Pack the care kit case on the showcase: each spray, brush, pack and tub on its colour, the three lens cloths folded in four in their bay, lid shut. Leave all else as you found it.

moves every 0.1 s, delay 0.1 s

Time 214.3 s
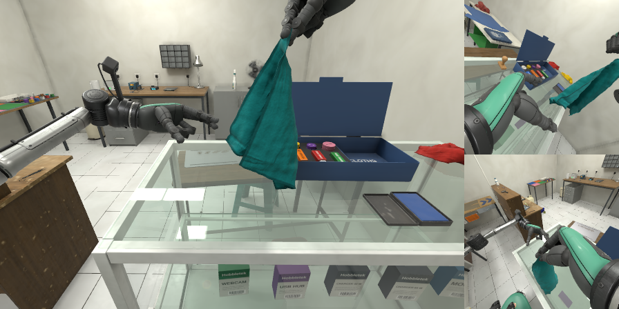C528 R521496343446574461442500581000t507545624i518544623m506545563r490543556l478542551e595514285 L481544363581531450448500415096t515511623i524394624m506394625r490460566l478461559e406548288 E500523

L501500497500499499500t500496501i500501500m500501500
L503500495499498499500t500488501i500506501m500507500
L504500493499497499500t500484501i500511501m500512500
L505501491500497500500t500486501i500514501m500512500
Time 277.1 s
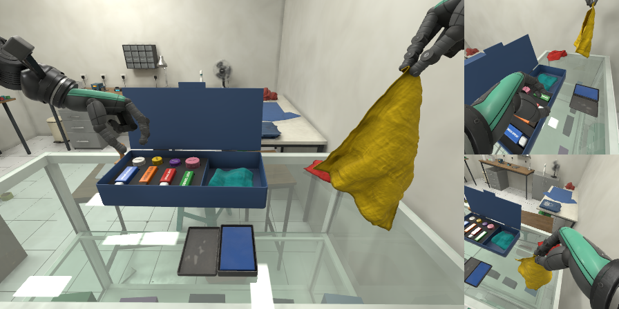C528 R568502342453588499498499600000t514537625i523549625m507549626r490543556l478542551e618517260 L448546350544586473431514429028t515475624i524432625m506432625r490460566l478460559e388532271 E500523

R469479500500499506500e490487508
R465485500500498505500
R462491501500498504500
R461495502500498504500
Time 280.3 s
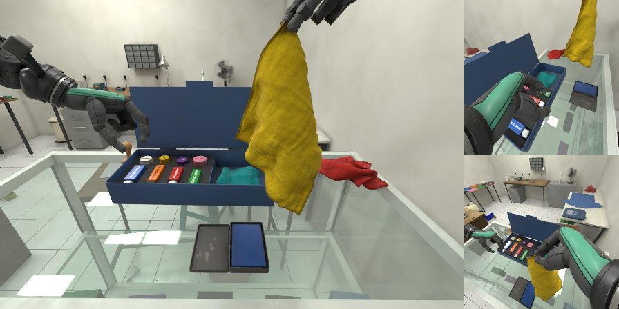C528 R522493342439579494490500600000t514537625i523549625m507549626r490543556l478542551e602507272 L448545350544586473431513429028t515475624i524432625m506432625r490460566l478460559e386532270 E500523

B491536501
B490540500
B489544500
B488548500
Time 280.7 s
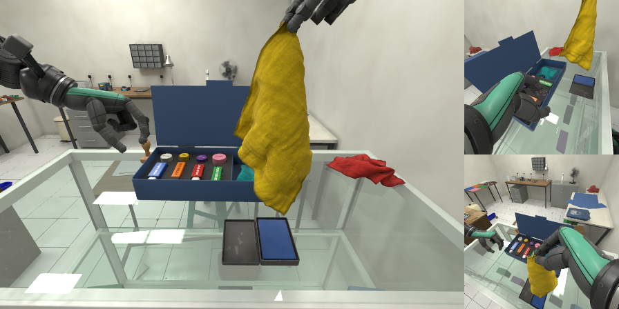C528 R522493342439579494490500600000t514537625i523549625m507549626r490543556l478542551e601507272 L448545350544586473431513429028t515475624i524432625m506432625r490460566l478460559e385532270 E500523

B487550501
B487552500
B487553501
B486555500
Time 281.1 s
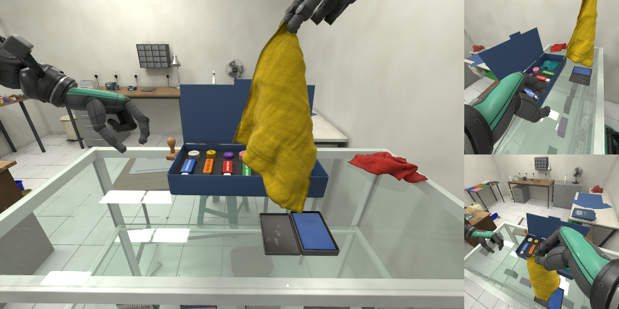C528 R522493342439579494490500600000t514537625i523549625m507549626r490543556l478542551e601507273 L448545350544586473431514429028t515475624i524432625m506432625r490460566l478460559e385532270 E500523

B486555501
B486555500
B487554501
B487552500
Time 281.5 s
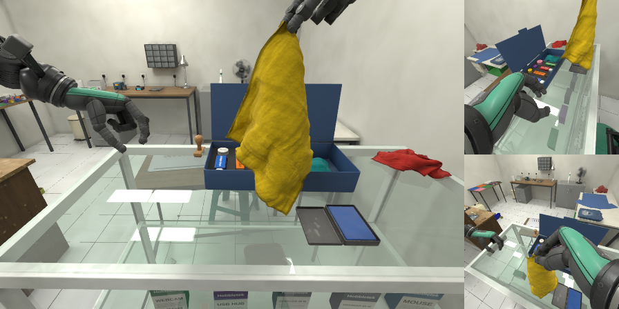C528 R522493342439579494490500600000t514537625i523549625m507549626r490543556l478542551e604507273 L448545350544586473431514429028t515475624i524432625m506432625r490460566l478460559e388532271 E500523

B487550501
B487548500
B488546500
B490543500
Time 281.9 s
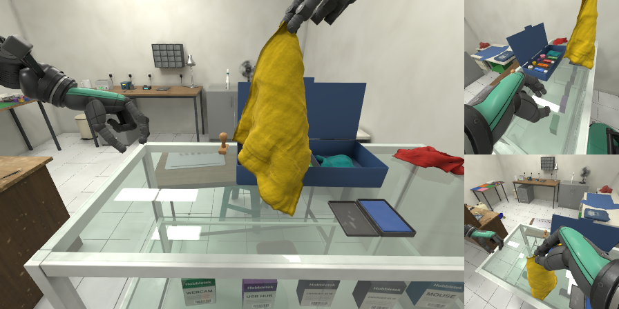C528 R522493342439579494490500600000t514537625i523549625m507549626r490543556l478542551e604507273 L448545350544586473431514429028t515475624i524432625m506432625r490460566l478460559e388532271 E500523

B491539501
B491534501
B492529500
B494525500
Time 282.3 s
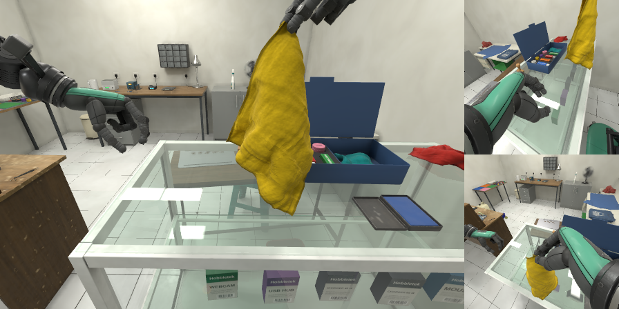C528 R522493342439579494490500600000t514537625i523549625m507549626r490543556l478542551e605507273 L449545350544586473431514429028t515475624i524432625m506432625r490460566l478460559e389532271 E500523

B495520500
B496515500
B498509500
hold
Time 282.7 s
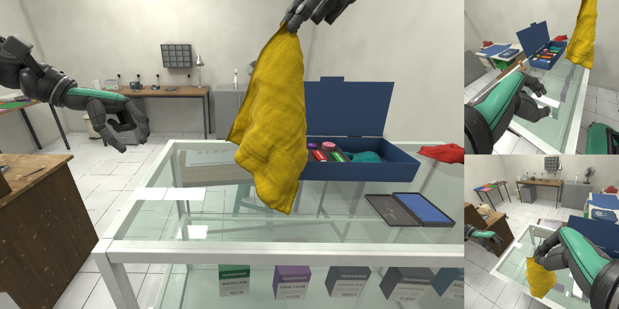C528 R522493342439579494490500600000t514537625i523549625m507549626r490543556l478542551e605507273 L449545350544586473431514429028t515475624i524432625m506432625r490460566l478460559e389532271 E500523

hold
hold
hold
hold
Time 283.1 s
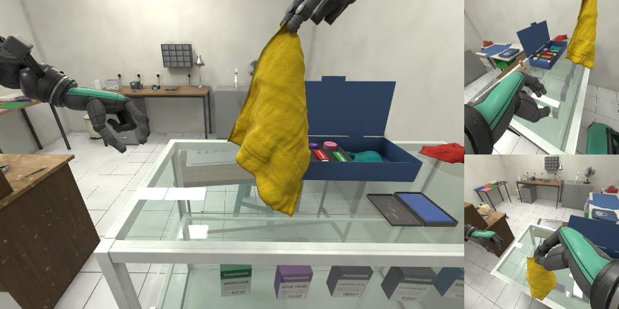C528 R522493342439579494490500600000t514537625i523549625m507549626r490543556l478542551e604507273 L448545350544586473431513429028t515475624i524432625m506432625r490460566l478460559e388532271 E500523

hold
hold
hold
hold
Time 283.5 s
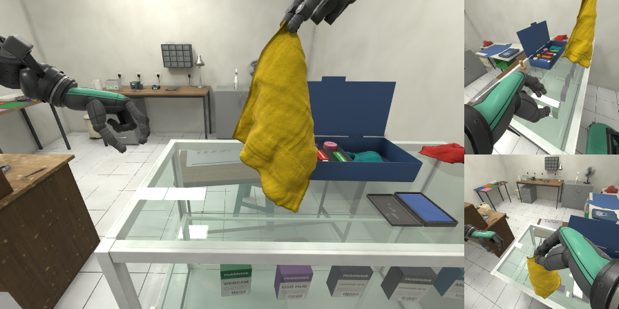C528 R522493342439579494490500600000t514537625i523549625m507549626r490543556l478542551e604507273 L448545350544586473431514429028t515475624i524432625m506432625r490460566l478460559e388532271 E500523

hold
hold
hold
hold
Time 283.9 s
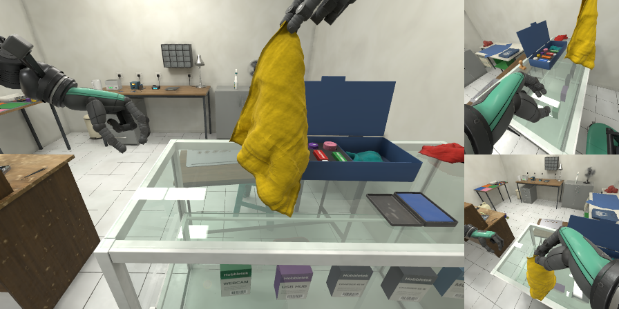C528 R522493342439579494490500600000t514537625i523549625m507549626r490543556l478542551e604507273 L448545350544586473431514429028t515475624i524432625m506432625r490460566l478460559e388532271 E500523

hold
hold
hold
hold
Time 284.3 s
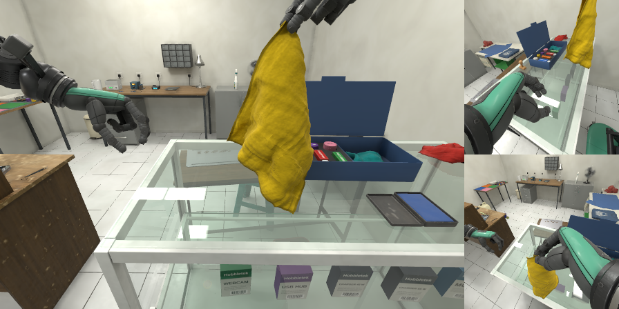C528 R522493342439579494490500600000t514537625i523549625m507549626r490543556l478542551e604507273 L448545350544586473431514429028t515475624i524432625m506432625r490460566l478460559e388532271 E500523

hold
hold
hold
hold
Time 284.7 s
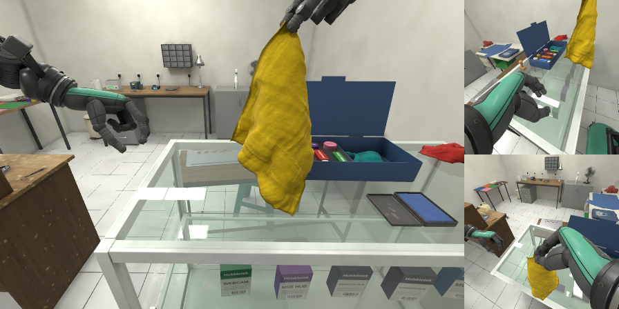C528 R522493342439579494490500600000t514537625i523549625m507549626r490543556l478542551e604507273 L448545350544586473431514429028t515475624i524432625m506432625r490460566l478460559e388532271 E500523

hold
hold
hold
hold
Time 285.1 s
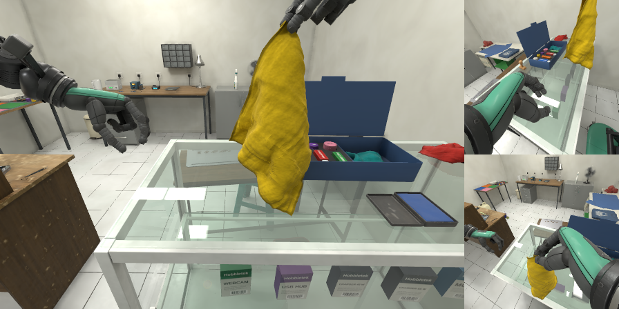C528 R522493342439579494490500600000t514537625i523549625m507549626r490543556l478542551e604507273 L448545350544586473431514429028t515475624i524432625m506432625r490460566l478460559e388532271 E500523

hold
hold
hold
hold
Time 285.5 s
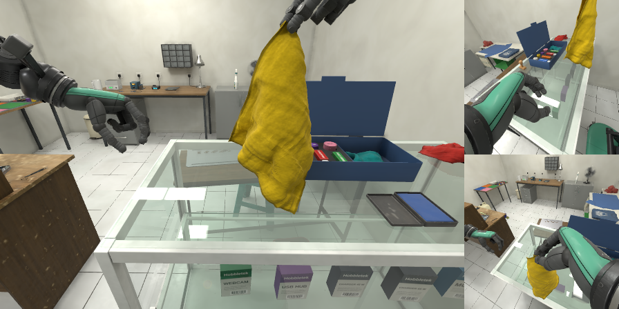C528 R522493342439579494490500600000t514537625i523549625m507549626r490543556l478542551e604507273 L448545350544586473431514429028t515475624i524432625m506432625r490460566l478460559e388532271 E500523

hold
hold
hold
hold
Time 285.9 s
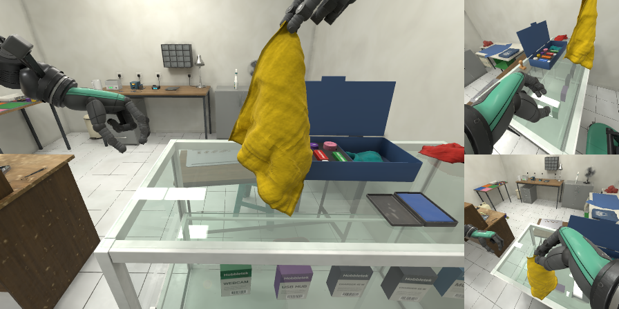C528 R522493342439579494490500600000t514537625i523549625m507549626r490543556l478542551e604507273 L448545350544586473431514429028t515475624i524432625m506432625r490460566l478460559e388532271 E500523

hold
hold
hold
hold
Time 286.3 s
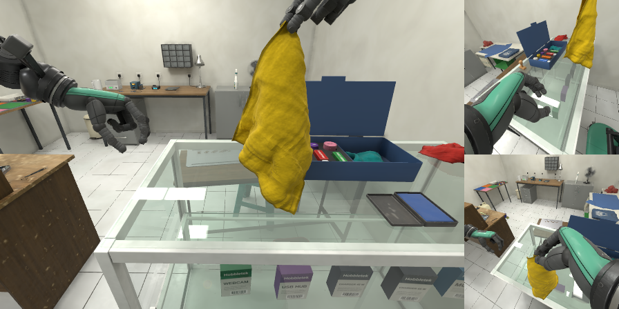C528 R522493342439579494490500600000t514537625i523549625m507549626r490543556l478542551e604507273 L448545350544586473431514429028t515475624i524432625m506432625r490460566l478460559e388532271 E500523

hold
hold
hold
hold
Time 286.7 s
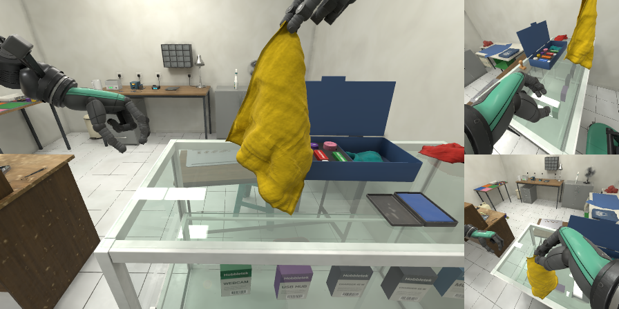C528 R522493342439579494490500600000t514537625i523549625m507549626r490543556l478542551e604507273 L448545350544586473431514429028t515475624i524432625m506432625r490460566l478460559e388532271 E500523

hold
hold
hold
hold
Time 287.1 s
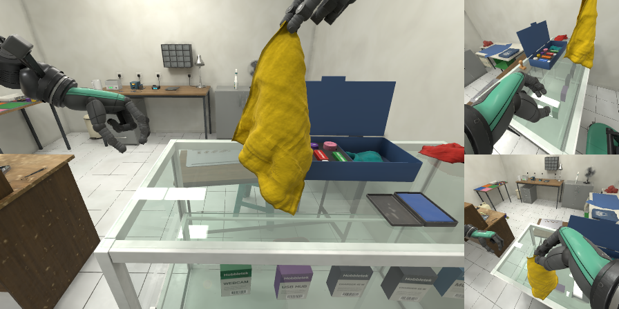C528 R522493342439579494490500600000t514537625i523549625m507549626r490543556l478542551e604507273 L448545350544586473431514429028t515475624i524432625m506432625r490460566l478460559e388532271 E500523

L501500500t500499500
L502499500499499499500t500495499i500502499m500502499l501500500
L503499500498499498500t500498500i500502500m500502500
L504499501498499497500t500496499i500502500m500502500
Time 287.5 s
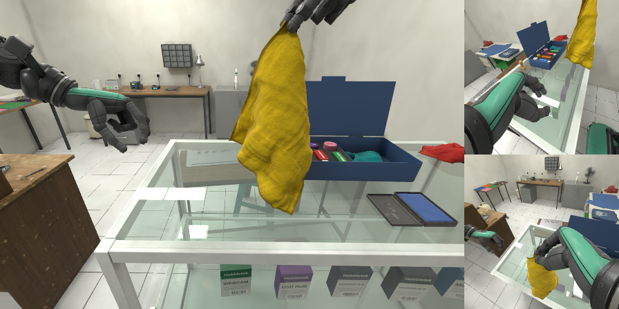C528 R522493342439579494490500600000t514537625i523549625m507549626r490543556l478542551e604507273 L449545350545585473431514429024t515472624i523433625m506433625r490460566l479460559e388532271 E500523

L506499501498498496500t501492498i500504499m500503499r500500497l500500498
L507499501497497496500t500501500i501500500m500500501r499500500l500501500
L508499502496497496500i500499501m500499501r500500501
L509499502496497495500i500498501m500499501
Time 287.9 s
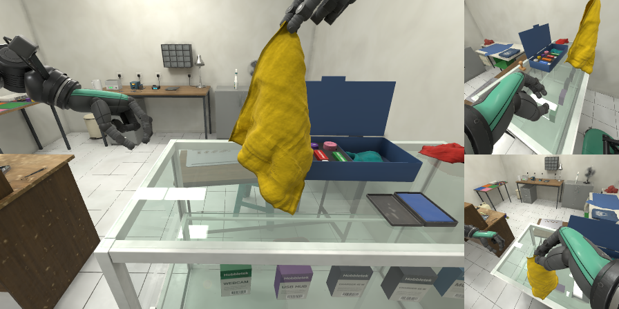C528 R522493342439579494490500600000t514537625i523549625m507549626r490543556l478542551e604507273 L452545351550581471434514426019t515469623i524435625m506434625r490460565l479461559e389533272 E500523

L510499502496496494500
L511499502495496493500
L513499502494496492500
L514499502493495492500
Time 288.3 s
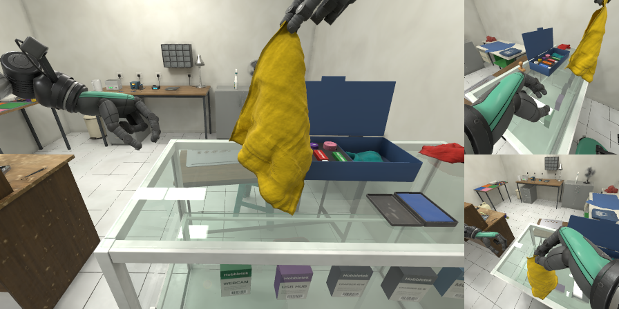C528 R522493342439579494490500600000t514537625i523549625m507549626r490543556l478542551e604507273 L457544352559574469440515422024t515473624i524434626m506434626r490460566l479461559e389535272 E500523

L515499503493495491500
L516498503493494491500
L516499502493494491500
L516499502493494490500
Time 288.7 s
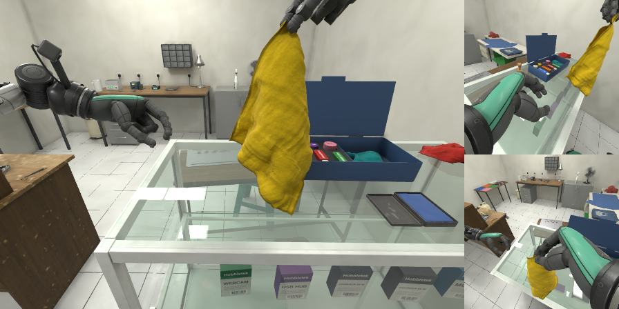C528 R522493342439579494490500600000t514537625i523549625m507549626r490543556l478542551e604507273 L464543353572561467449514415024t515473624i524434626m506434626r490460566l479461559e389537273 E500523

L516499503493494490500
L517499503492494490500
L517499502492495490500e501513501
L517500502493495490500e502515503
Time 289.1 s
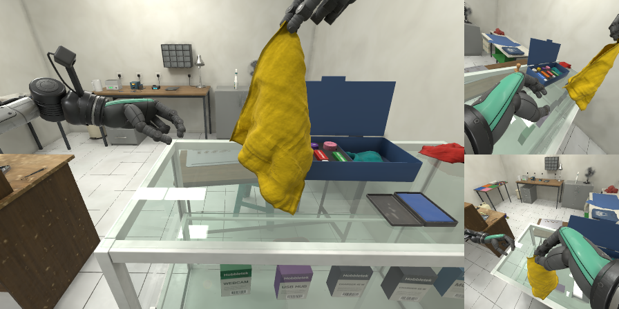C528 R522493342439579494490500600000t514537625i523549625m507549626r490543556l478542551e604507273 L471542354581548467457511410024t515473624i524434626m506434626r490460566l479461559e389541273 E500523

L516499503493494491500e502516502
L517499503492494491500e502515501
L517499502492494490500e502515501
L517499502493494490500e502515500
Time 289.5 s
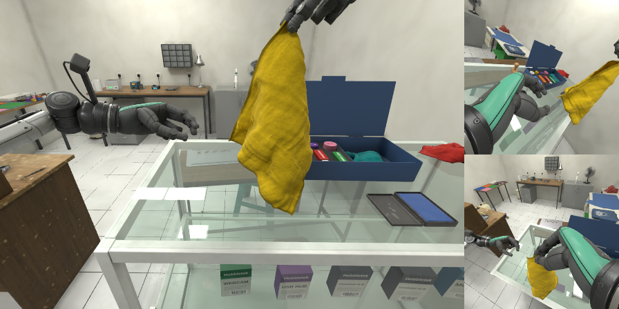C528 R522493342439579494490500600000t514537625i523549625m507549626r490543556l478542551e604507273 L479541356591530471467506406024t515473624i524434626m506434626r490460566l479461559e390547274 E500523

L518499501493495491500
L519500500494495492500
L523502498495496493500
L526502496496497495500
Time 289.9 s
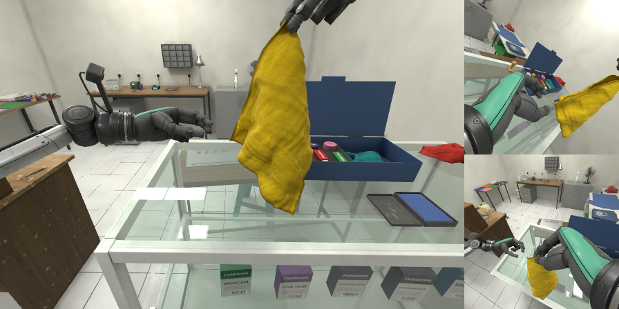C528 R522493342439579494490500600000t514537625i523549625m507549626r490543556l478542551e604507273 L486541357595518475474502403024t515473624i524434626m506434626r490460566l479461559e392551275 E500523

L525502495
L523503495
L520503495
L517502495
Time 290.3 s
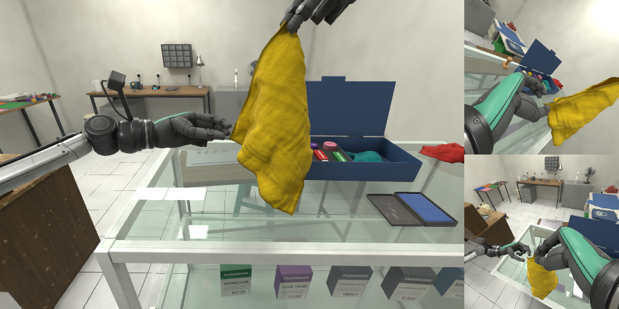C528 R522493342439579494490500600000t514537625i523549625m507549626r490543556l478542551e604507273 L497542355596514476476500403024t515473624i524434626m506434626r490460566l479461559e394551277 E500523

L514501496
L512501497
L508501498
L506501498
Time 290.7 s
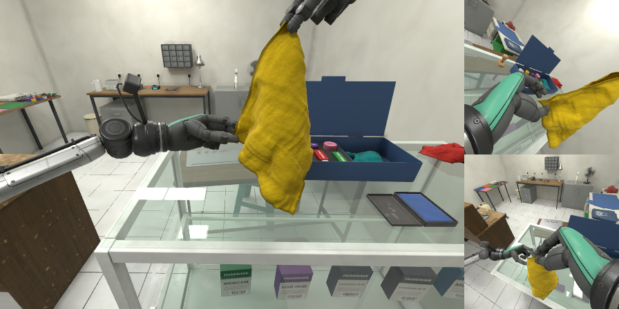C528 R522493342439579494490500600000t514537625i523549625m507549626r490543556l478542551e604507273 L503543353596514476476500403024t515473624i524434626m506434626r490460566l479461559e395551279 E500523

hold
L501500499
hold
hold
Lt500498500i500503500m500503500
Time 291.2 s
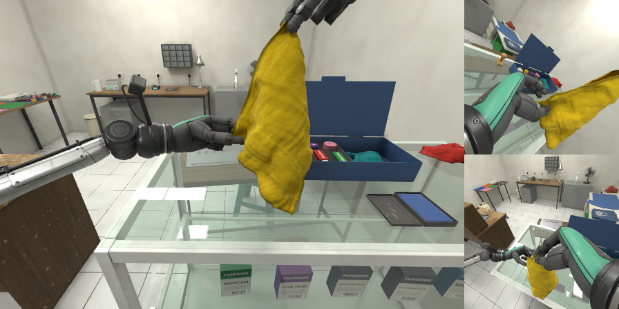C528 R522493342439579494490500600000t514537625i523549625m507549626r490543556l478542551e604507273 L504543353596514476476500403024t515473624i524434626m506434626r490460566l479461559e396550279 E500523

Lt500496500i500506500m500506500
hold
Lt500496501i500506500m500506500
Li500506500m500506500
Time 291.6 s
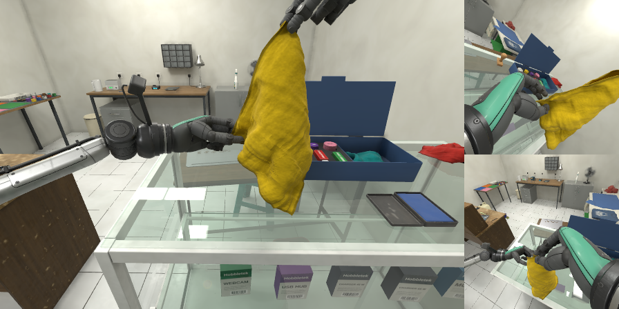C528 R522493342439579494490500600000t514537625i523549625m507549626r490543556l478542551e604507273 L504543353596514476476500403012t515468625i524441626m506441626r490460566l479461559e396550279 E500523

Lt500496500i500506500m500506500
Lt500494500i500506500m500506500
Lt500494500i500506500m500506500
Lt500494500i500507499m500506500
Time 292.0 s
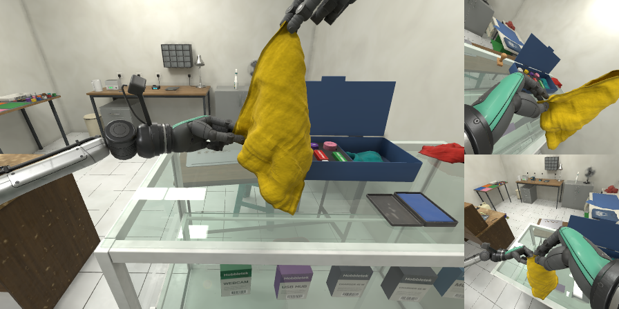C528 R522493342439579494490500600000t514537625i523549625m507549626r490543556l478542551e604507273 L504543353596514476476500403001t515463625i524447626m506447626r490460566l479461559e396550279 E500523

Lt500494499i500506498m500506499
Lt500491499
Lt500493498i499503499m500503498
Lt501488496i498504499m499506497r500500498l500499499
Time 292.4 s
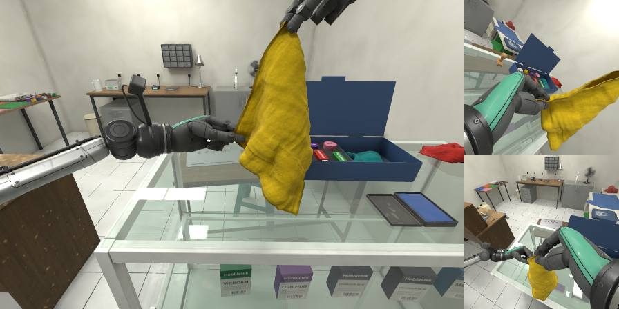C528 R522493342439579494490500600000t514537625i523549625m507549626r490543556l478542551e604507273 L504543353596514476476500403000t515462626i525450625m507449627r490460566l479461559e396550279 E500523

Lt501484494i497507497m498509495r500500497l501500497
Lt502482494i497508497m498509495l501500497
Lr500500497l501499497
Lr500500497l501500497
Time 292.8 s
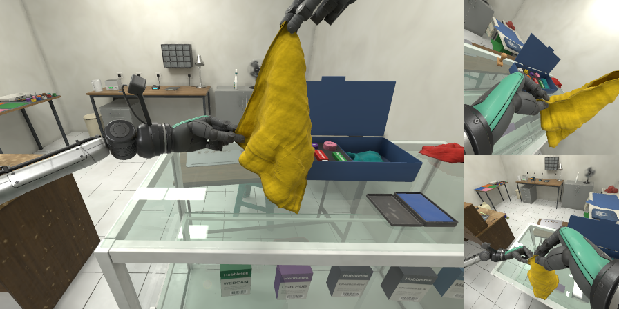C528 R522493342439579494490500600000t514537625i523549625m507549626r490543556l478542551e604507273 L504543353596514476476500403000t514461625i524452625m505449626r490460563l479461556e396550279 E500523

Lr500500497l500500498
Lr500500497l500500498
Lr500500497l500500498
Ll500499498
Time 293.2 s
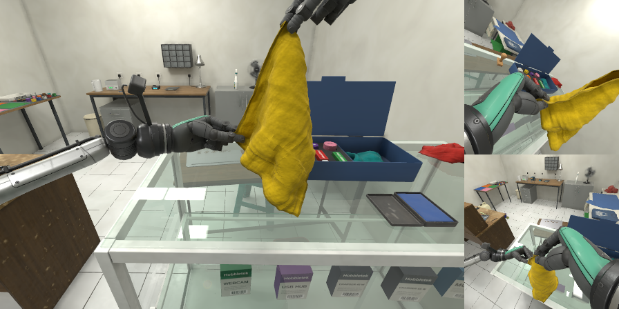C528 R522493342439579494490500600000t514537625i523549625m507549626r490543556l478542551e604507273 L504543353596514476476500403000t514461625i524452625m505449626r491460559l479461553e396550279 E500523

Lr500499498
Ll500499499
R500500500 L498499500500499501500l500499499e498494499
R500501501 L495498500500499502500r499499499e496490498
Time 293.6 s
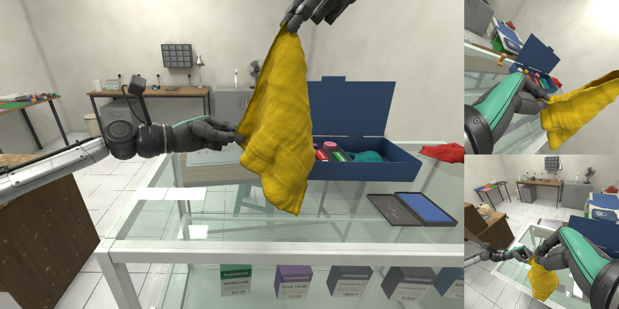C528 R522493342439579494490500600000t514537625i523549625m507549626r490543556l478542551e604507273 L504543353596515476476500403000t514461625i524452625m505449626r491459557l479459552e395550279 E500523

R501502501500500501500 L492497501500499503500l500499499
R501503502500501502500 L490497501501499505500r499499499
R501504503500501502500 L488496501501499507500r500498499
R501506503500501502500 L486494501501498508500
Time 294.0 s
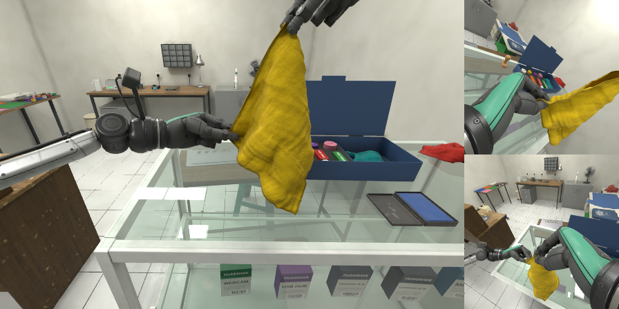C528 R522494343437577495491499600000t514537625i523549625m507549626r490543556l478542551e605508273 L499542354595523478478499402000t514461625i524452625m505449626r490458556l478458551e393545277 E500523

R500506504500501502500 L484494501501498509500
R500507504500501502500 L483492501501498510500
R500508505500501503500 L481491501501497511500
R500509506500501503500 L480490501502497512500
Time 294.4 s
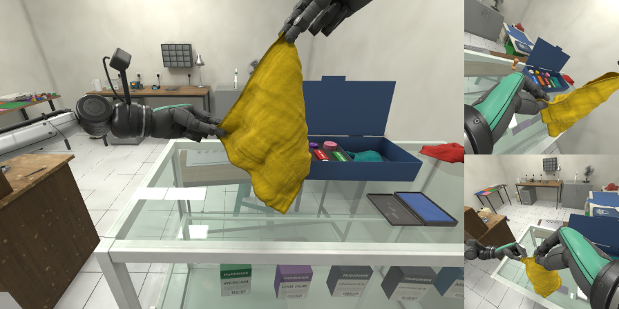C528 R522497345434575496493499600000t514537625i523549625m507549626r490543556l478542551e607510273 L492539354592535482482497402000t514461625i524452625m505449626r490457556l478458551e390538274 E500523

R499510506500501503500 L480490501502497512500
R498511506500501503500 L480489502502497512500
R498511506500501503500 L480488502502498513500
R497512507499501503500 L480487501502498514500
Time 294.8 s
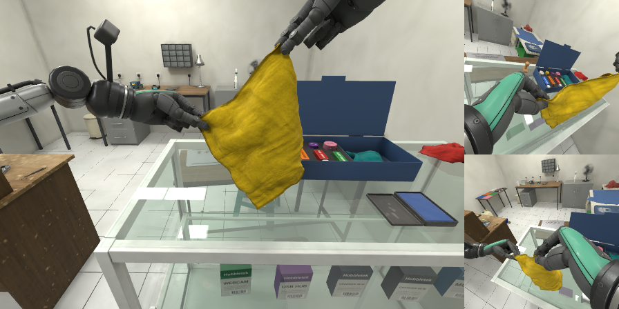C528 R521502348431572497494499600000t514537625i523549625m507549626r490543556l478542551e608513273 L483535355585551487486497401000t514461625i524452625m505449626r490457556l478458551e389532272 E500523

R496512507499501503500 L481487501501497514500
R496513507500501503500 L482487501502497513500e501482496
R496513507501502504500 L483487501502497513500
R495513506500502504500 L483486501502497513500
